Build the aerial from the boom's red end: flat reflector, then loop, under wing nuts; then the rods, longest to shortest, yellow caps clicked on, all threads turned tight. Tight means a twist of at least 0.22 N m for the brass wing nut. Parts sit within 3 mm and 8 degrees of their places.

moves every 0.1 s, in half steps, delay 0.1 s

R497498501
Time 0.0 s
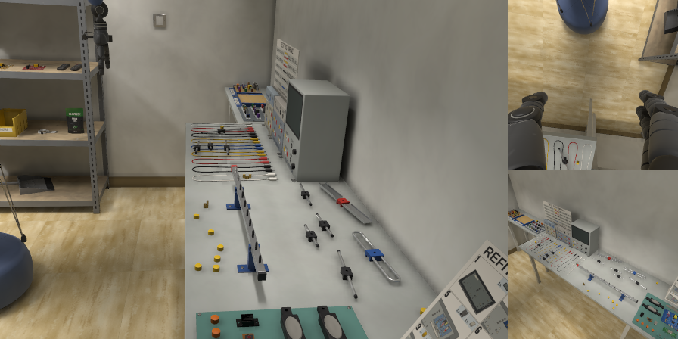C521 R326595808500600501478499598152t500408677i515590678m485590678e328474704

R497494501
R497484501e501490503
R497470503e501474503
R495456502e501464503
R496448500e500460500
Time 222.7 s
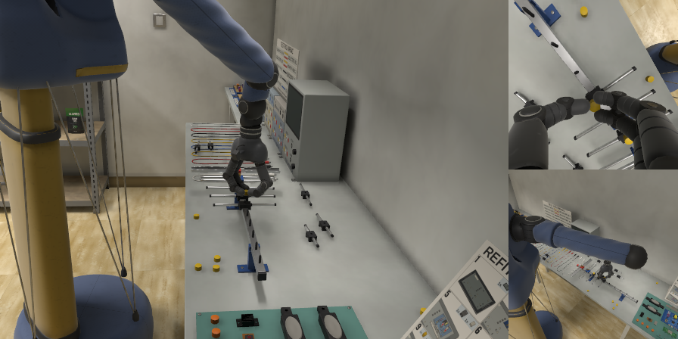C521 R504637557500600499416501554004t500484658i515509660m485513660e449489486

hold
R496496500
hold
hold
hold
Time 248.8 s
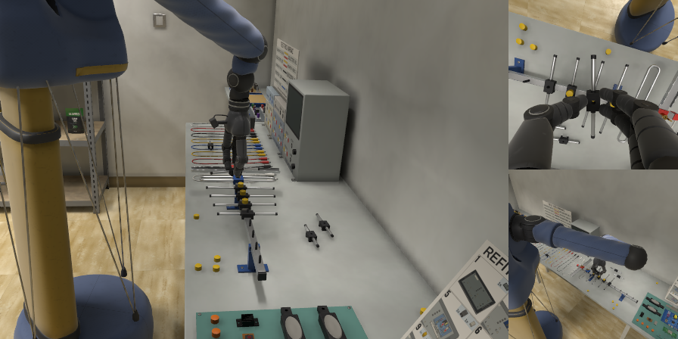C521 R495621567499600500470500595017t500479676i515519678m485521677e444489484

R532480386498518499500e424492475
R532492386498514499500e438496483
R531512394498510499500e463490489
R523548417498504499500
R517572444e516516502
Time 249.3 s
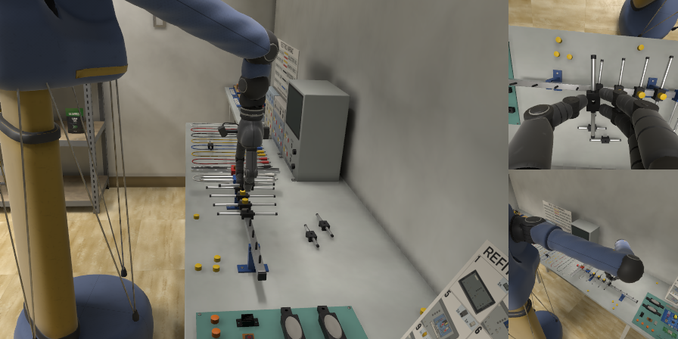C521 R504620535499600500486500599017t500479676i515519678m485521677e425487478

R507574473
R502552494
R498526504
hold
hold
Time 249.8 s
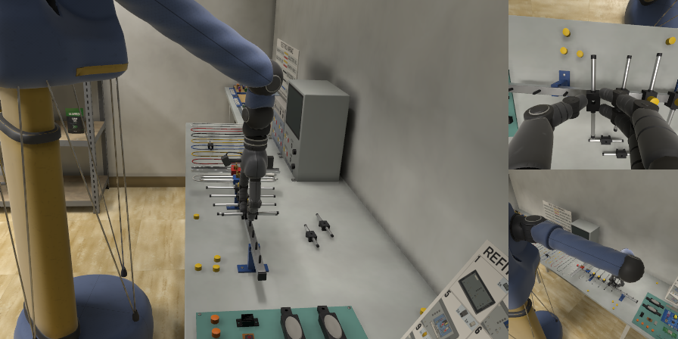C521 R506635527499600500486500599017t500479676i515519678m485521677e429489479

hold
hold
hold
R501498503
R500498504
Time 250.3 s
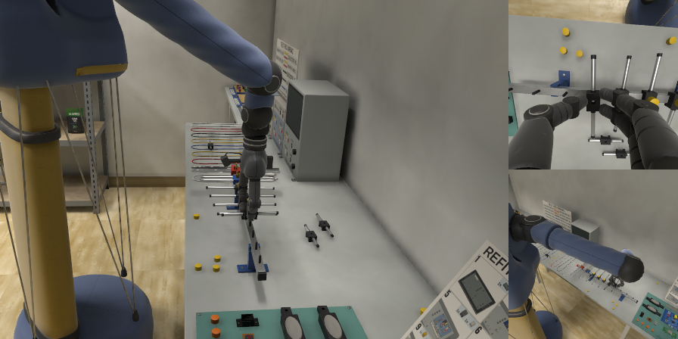C521 R506635527500600500486500599017t500479676i515519678m485521677e429489479

hold
hold
hold
R499500502500504500500
R499504502500512500500
R501506503500512500500
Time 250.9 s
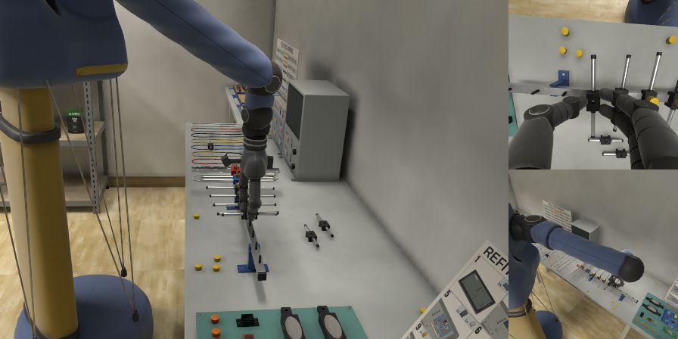C521 R506636528500600500487500599017t500479676i515519678m485521677e429490479

R499506502e506514502
R499506502
R497506501
R499506502
R499508502
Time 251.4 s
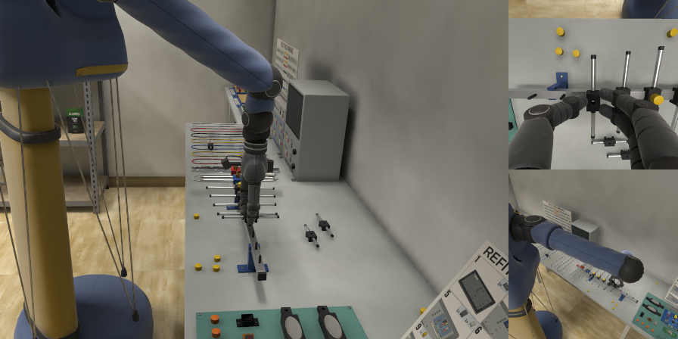C521 R507638528500600500493500600017t500479676i515519678m485521677e430491480

R499508502
R499506502
R499506502
R497508501
hold
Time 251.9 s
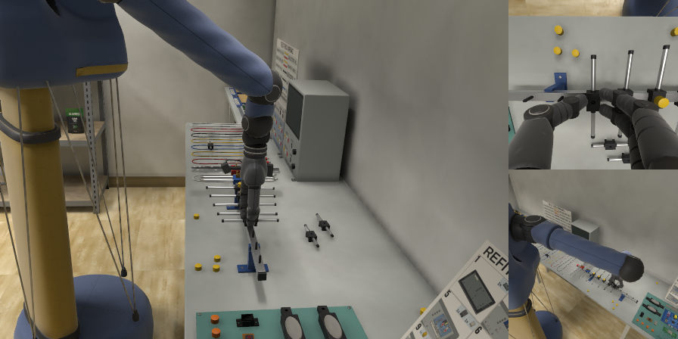C521 R507641528499600500493500600017t500479676i515519678m485521677e431492480

R499500502
hold
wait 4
R497496501
Rt500522491i500480491m500482493
hold
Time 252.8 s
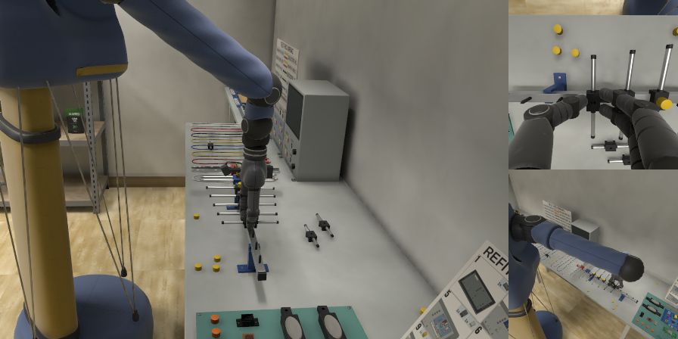C521 R507642527500600500493500600017t500479676i515519678m485521677e432492480

hold
Rt500511496i500490496m500491497
R499500502t500501500i500500501m500500501
Rt500499500i500502500m500502500
Rt500498500i500502500m500503500
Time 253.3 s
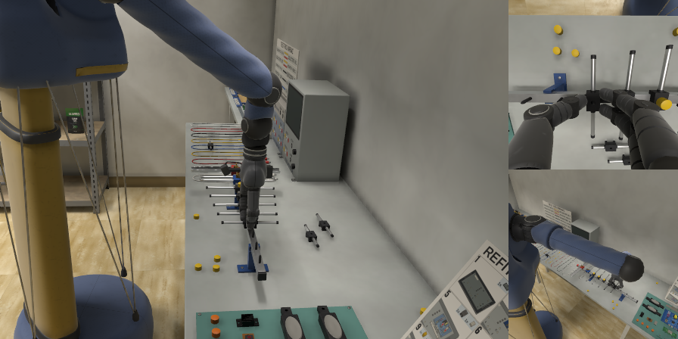C521 R507642527500600500493500600019t500478676i515520678m485521678e432492480

Rt500497499i500503499m500504499
R497494501t500496500i500503500
R497482501t500497500i500504500m500502500
R498470504i500504500
R498464504t500498500m500501501e487498495
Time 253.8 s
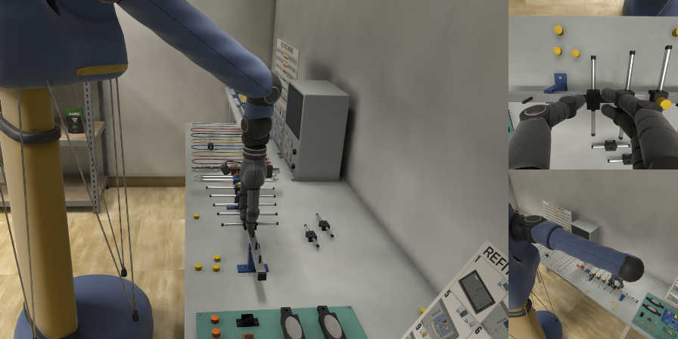C521 R507641527500600500493500600028t500474676i515524678m485526677e431491480

R499464502501502498500
R498476499
hold
hold
Rt500500501
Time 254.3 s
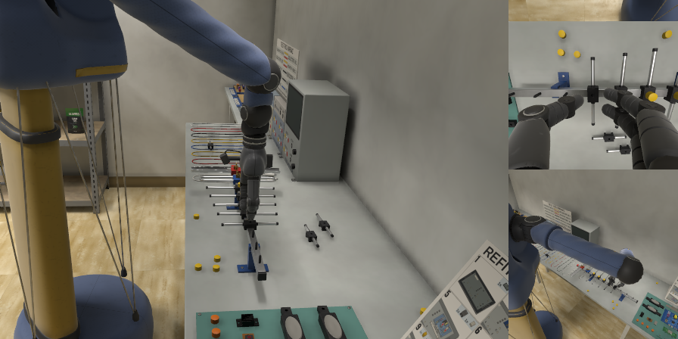C521 R506634527500600500493500600032t500472676i515527678m485527678e427490479

Rt500499501i500501500m500501500
Rt500491504i500509503m500509503
Rt500474506i500525505m500526505
Rt500451503i500547503m500547503
Rt500449497i500548498m500548498
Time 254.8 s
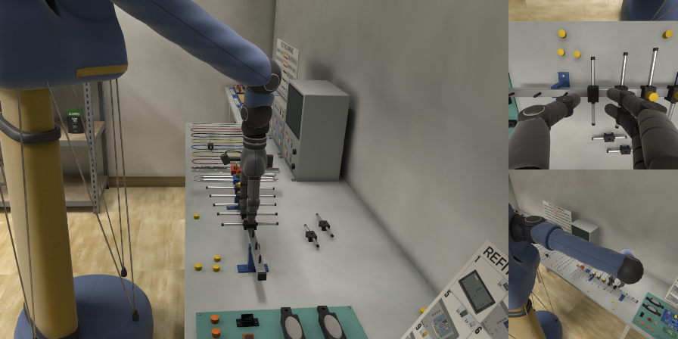C521 R506634527500600500493500600053t500461681i515537681m485537681e427490479

Rt500464494i500533496
Ri500520495m500520495
Rt500493497
hold
R498496504t500503499i500497499m500497499
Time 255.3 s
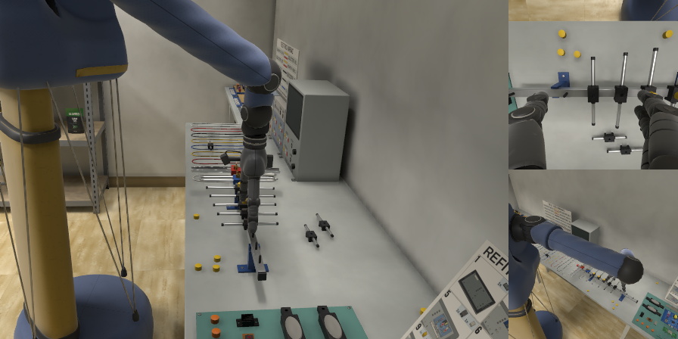C521 R506634527500600500493500600152t500409677i515589679m485589679e427490479

R496488505t500512500i500488500m500488500
R492478510498498499500t500512500i500488500m500488500
R479474524t500511500i500489500m500489500
R464474539499496502500t500507500i500489500m500489500e492498499
R453476550499492502500t500506500i500489500m500489500e493502497
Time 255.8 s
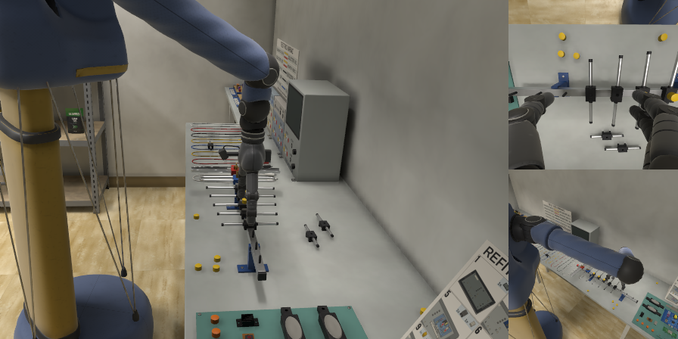C521 R504631530501600499492501600132t500421677i515576678m485576678e426489479

R447478560500492500500t500506500i500489500m500489500e492498499
R440478566502492501500t500507500i500489500m500489500e496496498
R436476571502490501500t500508500i500489500m500489500e498496499
R434478570500490500500t500508500i500488500m500489500e500496500
R434480570499490502500t500509500i500488500m500489500e507498503
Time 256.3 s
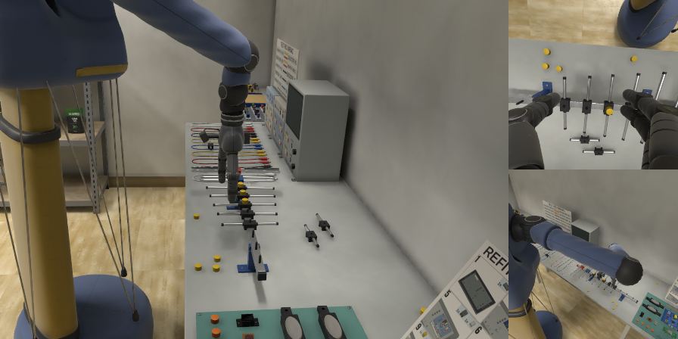C521 R489625546501600499485501599104t500432677i515559678m485559678e422487478

R434484572501490503500t500509500i500488496m500488496e516498504
R435494573501490503500t500509499i500488489m500488490e527504507
R440516568502490501500t500509500i500487483m500487484
R447540560502490501500t500509499i500489486m500489486
R460566544501490503500t500512492i500490493m500489492e558528517
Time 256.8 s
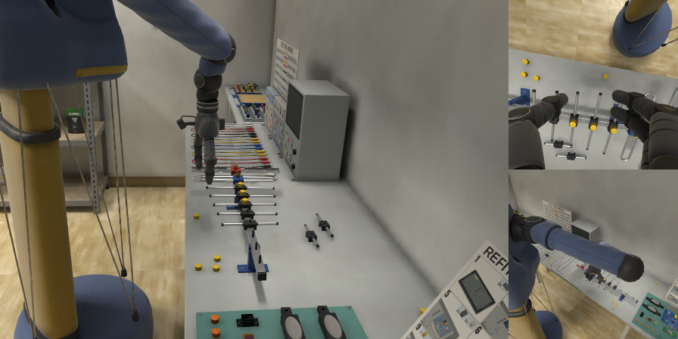C521 R472624565501600499475501597069t500446677i515538667m485539668e429488479

R476582527499492502500t500512487i500490498m500490497e574520526
R488588513500492500500t500512484i500495499m500494499e585502531
R494588504502492501500t500511490i500495500m500495500e576502531
R497582501502494501500t500509495i500497500m500496500e577504534
R500570500t500506499m500497500e591494546
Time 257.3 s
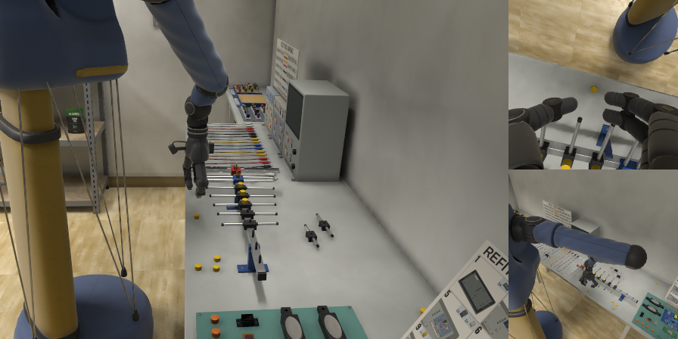C521 R465647572500600499467501594037t500466660i515526660m485526660e452492488

R498554499501498498500t500505500e578494543
R498536499t500505500e552498532
R497516501t500504499i500499500m500499500e526498515
R496502500t500502500m500500501
Rt500501499i500498499m500499499
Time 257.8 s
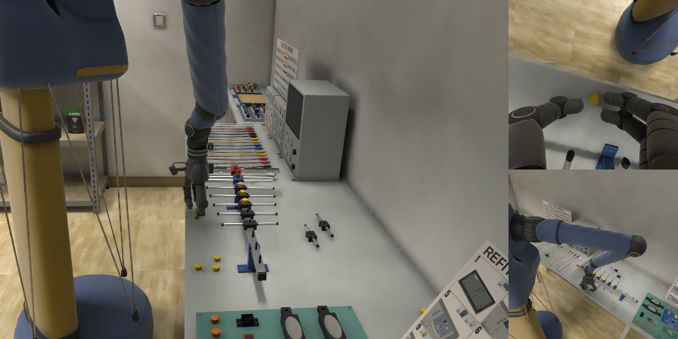C521 R466660572500600499466501594026t500474659i515523660m485523660e471491498

Rt500501500i500500501m500501500
R499498502i500501500
R499502502m500501500
R499506502e518498509
R499508502e522498515
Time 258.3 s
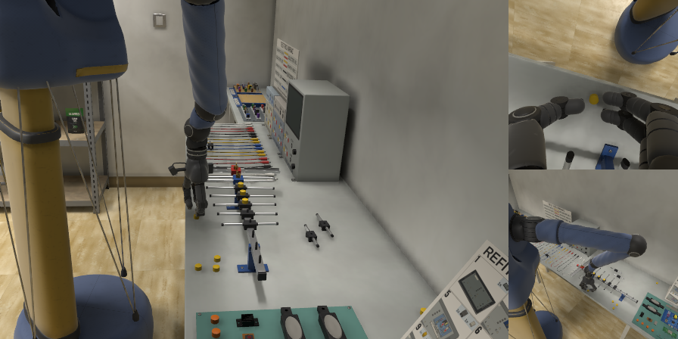C521 R465661572500600499465501594024t500476658i515523660m485523660e471491499

R497508501e519500512
R499508502e513502510
R496506500e511502509
R496506500e511502509
R497508501e514502508
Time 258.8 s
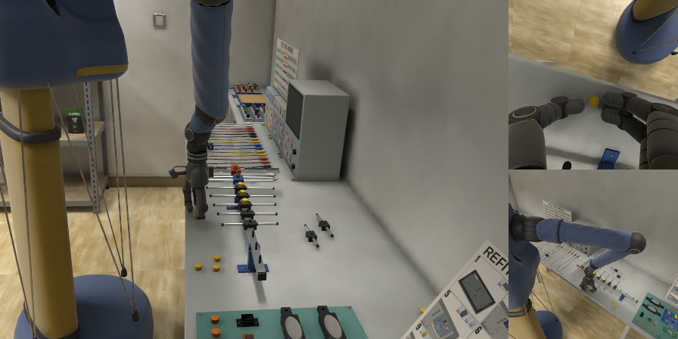C521 R466664572500600499466501594025t500476658i515523660m485523660e476491502

R499508502e514502508
R498506499e514500508
R498506499e514500508
R497508501
R497508501
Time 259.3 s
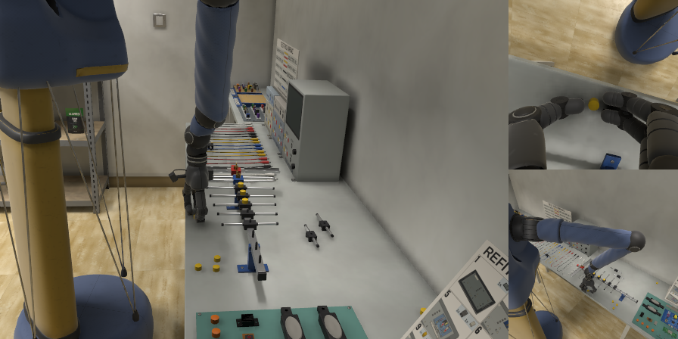C521 R466666572500600499466501594025t500476658i515523660m485523660e480492505

R498508499
R498496499i500500501m500500501
hold
hold
hold
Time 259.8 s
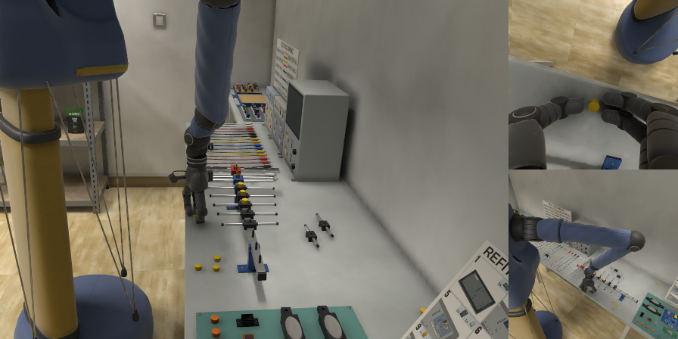C521 R465667572500600499465501594025t500476658i515523660m485523660e481492506

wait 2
Rt500505500i500495500m500495500
hold
Ri500495500m500495500
Rt500503500i500495500m500495500
Ri500495500m500495500
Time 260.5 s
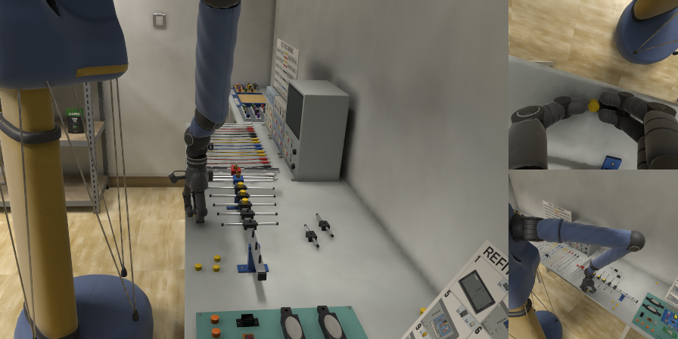C521 R466667572500600499465501594015t500480658i515519660m485518660e481492506

Rt500503500i500495500m500495500
Rt500504500i500495500m500495500
Rt500499500i500495500m500500499
Ri500495500m500501500
Rt500501499i500500499m500499499
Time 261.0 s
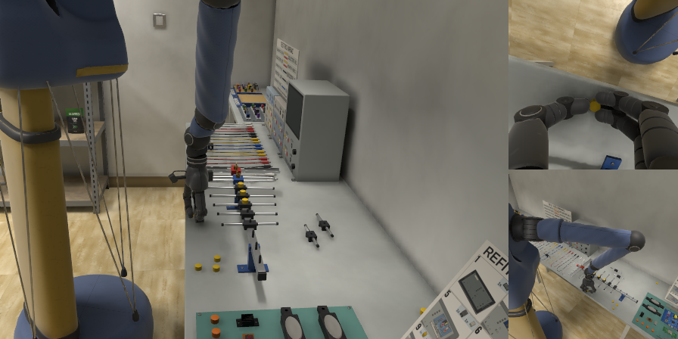C521 R466667572500600499465501594007t500483659i515512660m485514660e481492506

Rt500504498i500500499m500497499
hold
R497496501t500502500
R497486501500498500500t500502500
R497470501502494501500i500499499
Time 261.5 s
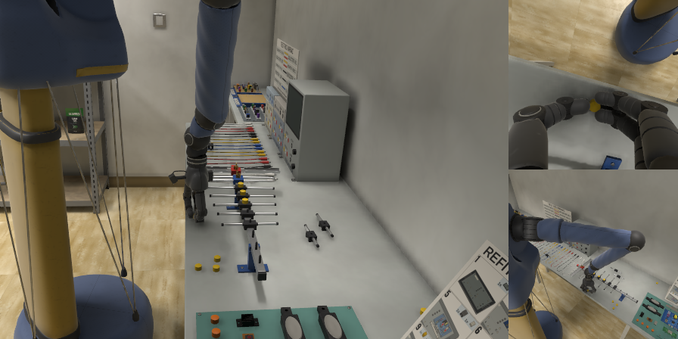C521 R465667572500600499465501594006t500483658i515511660m485513660e481492506

R497452501502486501500e473468480
R498436499500478500500t500502499e463454474
R498416499500474500500t500503498i500498499m500497499e441448460
R506402496500470500500e424442454
R525404480500470500500e422440459
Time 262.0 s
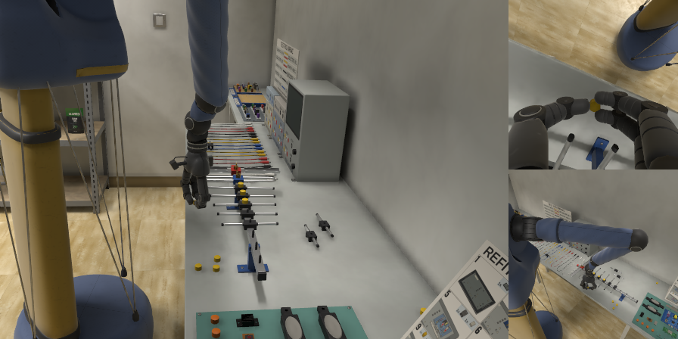C521 R466652572500600500451500587006t500484658i515511660m485513660e471482498

R551422460499470502500t500503499m500496499e423444462
R576454442499470502500e442462474
R594480430500470500500i500497499m500496498e463472485
R598492426500470500500e481484494
R595492427500472500500e490490498
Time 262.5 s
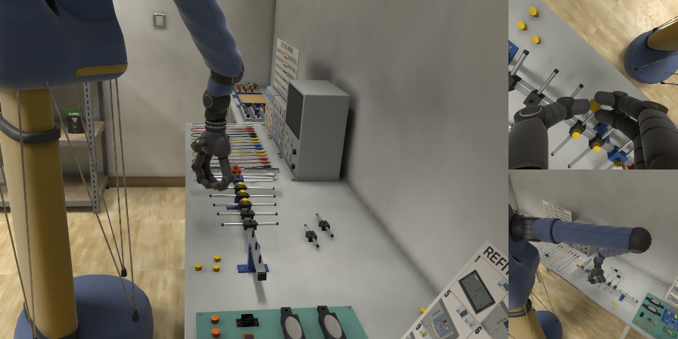C521 R482635560500600500428500569005t500484658i515511660m485513660e453469490

R591492431498476499500e498496499
R578496441499482497500e506504502
R549510464499490497500e517510507
R522518483e520514508
R506512496498500499500e512512503
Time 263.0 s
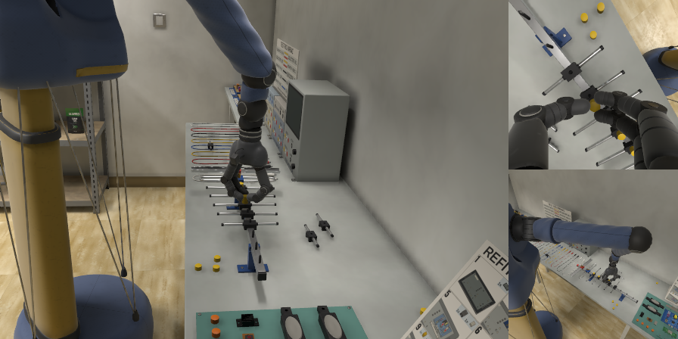C521 R504636543499600501416499554004t500484658i515510660m485512660e453468490

R500502500e509508504
hold
hold
hold
hold
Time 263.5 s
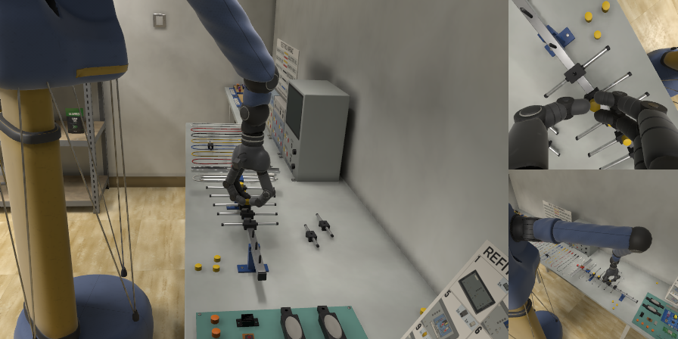C521 R505638542500600500416500554004t500484658i515510660m485512660e454469490

R499502502
R501506503
R500508504
R499508502
R497508501
R497508501
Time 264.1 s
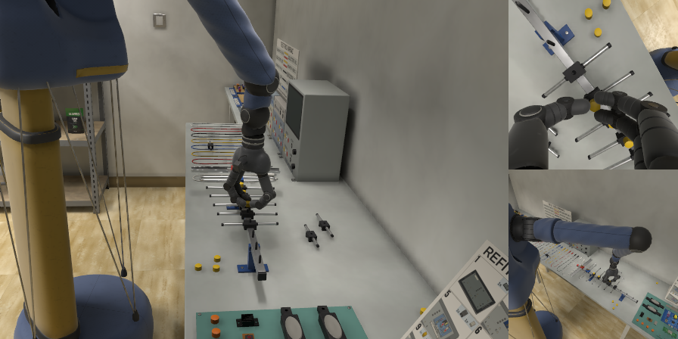C521 R505640542500600500416500554004t500484658i515510660m485512660e456470491

R498506499
R498506499
R497508501
R499508502
R499508502
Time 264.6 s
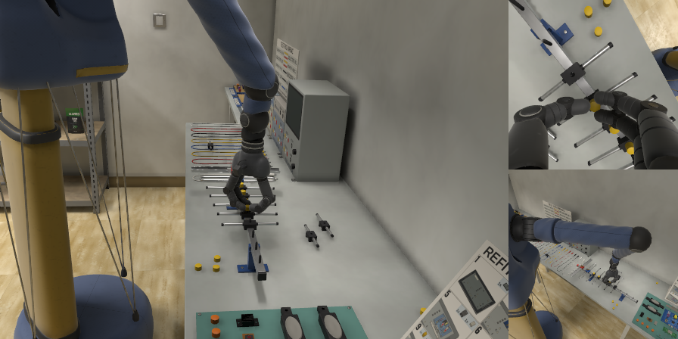C521 R505643542500600500416500554004t500484658i515510660m485512660e457471492

R497510501
R497508501
R497496501i500499500
hold
Rt500503499i500498499m500497499
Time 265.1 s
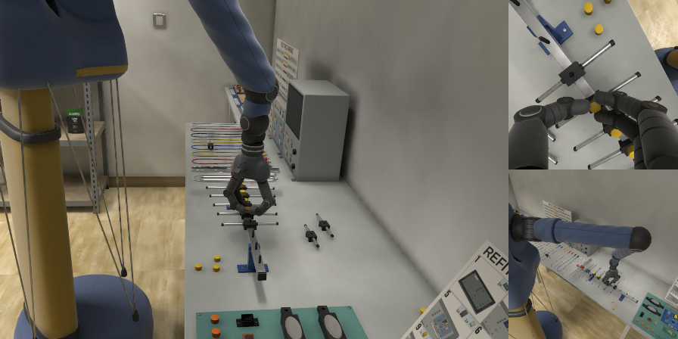C521 R505644542500600500416500554004t500484658i515510659m485512659e459472492

hold
hold
hold
R495496502t500502499m500498499
Rt500501500i500499500m500499500
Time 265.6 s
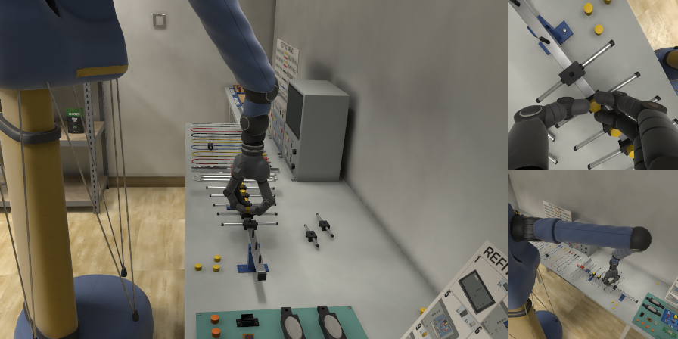C521 R505644542500600500416500554004t500484658i515510659m485512660e459472492

Rt500499500i500501500m500501500
Rt500498500i500503500m500502500
Rt500497500i500504500m500504500
R497496501t500496500i500506500m500505500
R497486501t500494501i500509500m500507500
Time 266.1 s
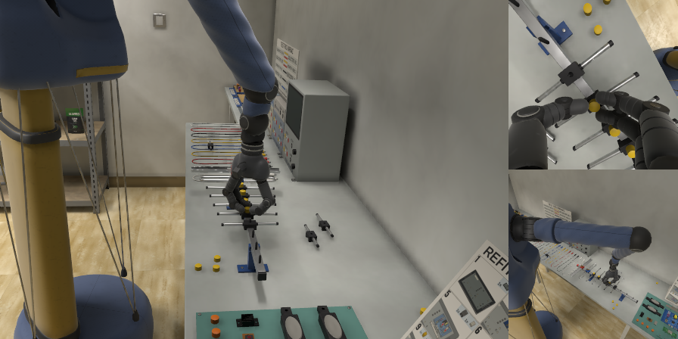C521 R505644542500600500416500554010t500481658i515513660m485515660e458472492

R495474502t500497500i500506500m500505500
R492472503t500499500m500502500
R491478507
R483488510t500501500
R478498512
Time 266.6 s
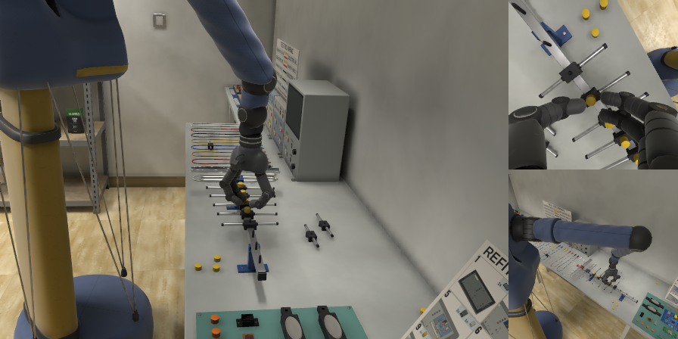C521 R503639543500600500416500554020t500477659i515520660m485520660e455469491

R483506510
R491510505
R495514502
R497514501
R497514501
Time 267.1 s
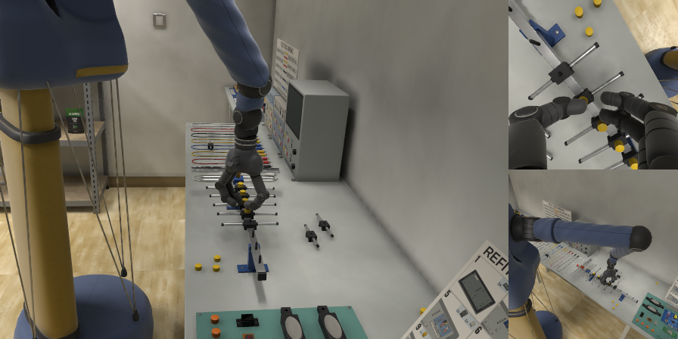C521 R501642545500600500416500554018t500479657i515520660m485520660e457470492

R497516501
R497514503t500498504
Rt500497505
R495512502t500496506
hold
R495510502t500493507i500503500m500503500
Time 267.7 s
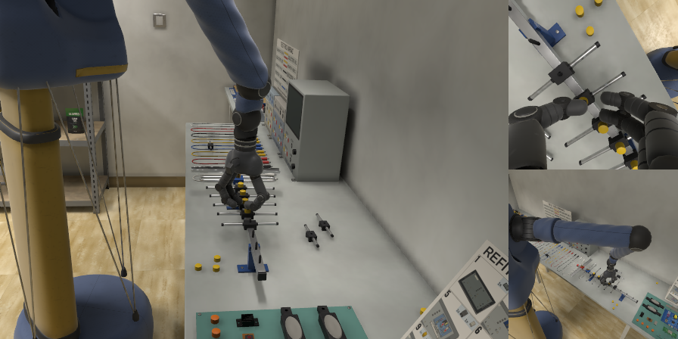C521 R501642544501600499416501554017t500480655i515520660m485520660e457470492

R494498498t500492508e495504496
R491484490t500491508
R482466465502504501500t500492507
R470448442502506501500t500494503
R460434425502506501500t500502497e415444476
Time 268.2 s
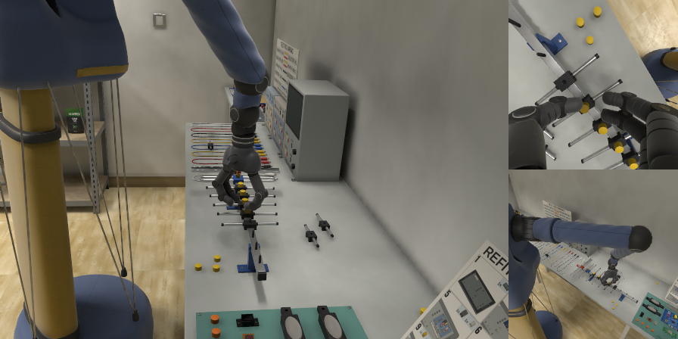C521 R498637539500600500417500555029t500471663i515523660m485523660e452467490

R454436412500508500500t500504495e408442477
R453466405500508500500t500504496e426458485
R456508408500506500500e458484491
R471562438500506500500e509526495
R488602471500508500500t500501500e552562500
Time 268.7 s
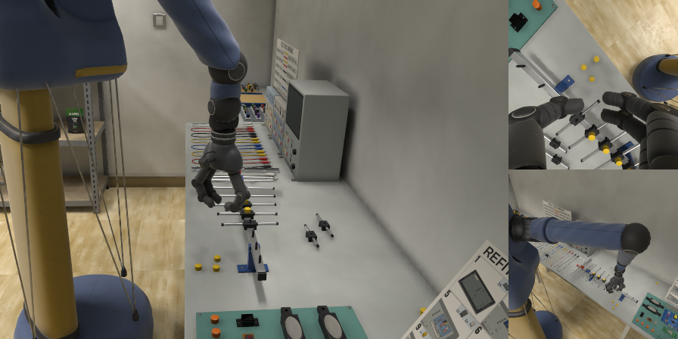C521 R486631515500600500420500560025t500475659i515523660m485523660e431454485

R499616493e580578511
R499608502498504499500e578576515
R498578504498504499500e563560515
R497546503e547538513
R495522502e527524509
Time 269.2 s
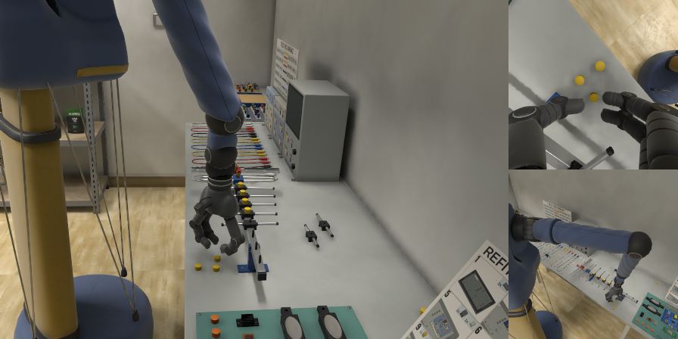C521 R486659513500600500423500564025t500475659i515523660m485523660e446470487

hold
hold
hold
hold
R501502503
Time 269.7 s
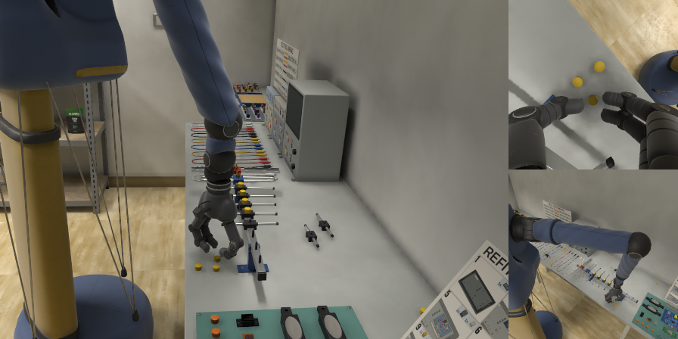C521 R486660513500600500423500564025t500475659i515523660m485523660e449473488

R503506503
R503508503
R501506503
R499506502
R499508502
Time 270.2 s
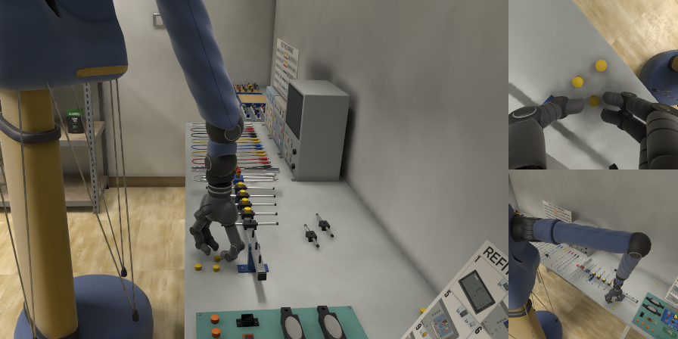C521 R486663513500600500423500564025t500475659i515523660m485523660e451474488

R498508504
R497506501
R497506501
R499508502
R499508502
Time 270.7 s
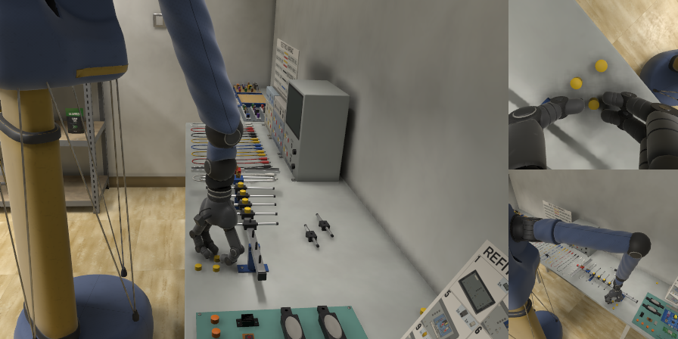C521 R486666513500600500423500564025t500475659i515523660m485523660e453476489

R499506502e529508514
R499506502e533504516
R499508502e531506515
R499496502e504508502
Ri500500501
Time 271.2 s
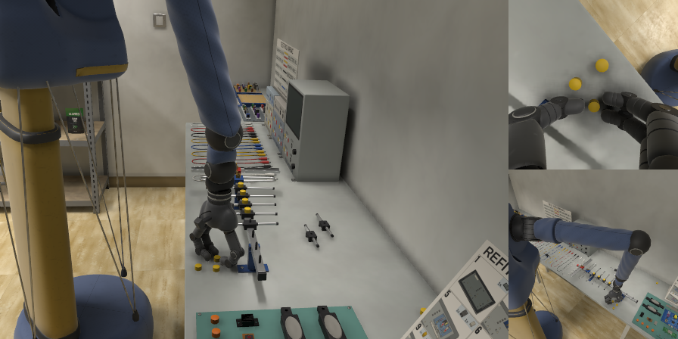C521 R486667513500600500423500564025t500475658i515523659m485523659e458476491

hold
hold
hold
hold
R498498499t500505500i500495500m500495500
hold
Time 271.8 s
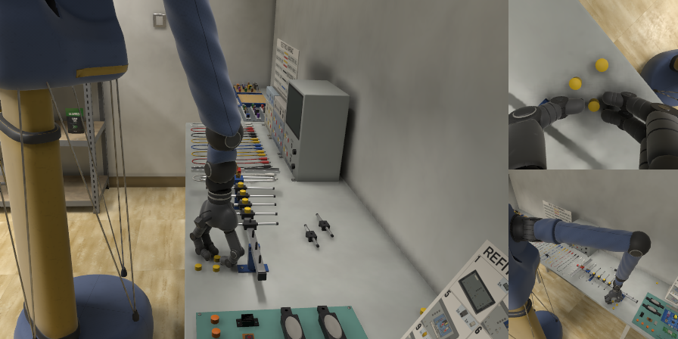C521 R486667513500600500423500564024t500476659i515523660m485523660e456476491

Ri500495500m500495500
Rt500503500i500495500m500495500
Rt500503500i500495500m500495500
Rt500503500i500495500m500495500
Rt500504500i500495500m500495500
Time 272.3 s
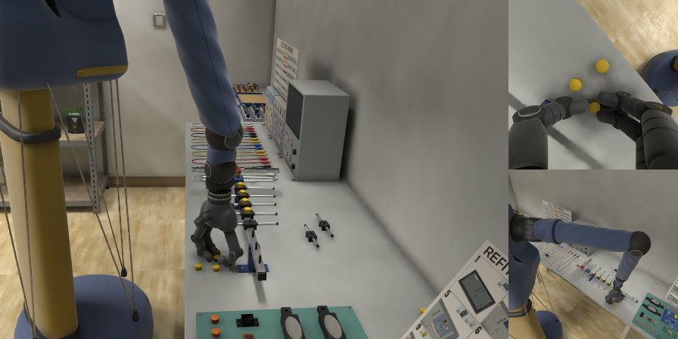C521 R486667513500600500423500564010t500482659i515515660m485515660e456476491

Rt500499500i500495500m500501500
Ri500495500m500501500
Rt500501499i500500499m500499499
Rt500504499i500499499m500496499
Rt500503499i500500499m500497499
